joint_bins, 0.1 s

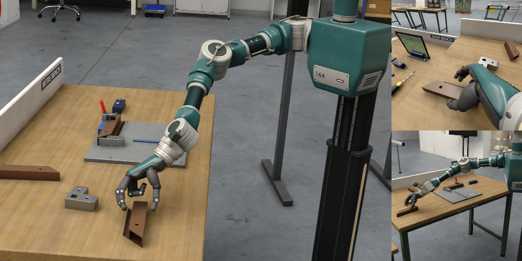R joints 82 10 -117 47 -130 35 -53, 804 -33 55, 37 44 -82, 75 -66 -1, 59, tips 15 10 124, 24 84 125, 6 84 125, -10 40 66, -21 39 59. Torso joints 798. Base. Camera 1593 1022 793, -63 -68 -37, -75 66 5

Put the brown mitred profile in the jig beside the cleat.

124 124 128 119 129 124 125 140 128 127 128 128 128 128 128 128 128 129 128 128 128 128 128 128 128 128 128
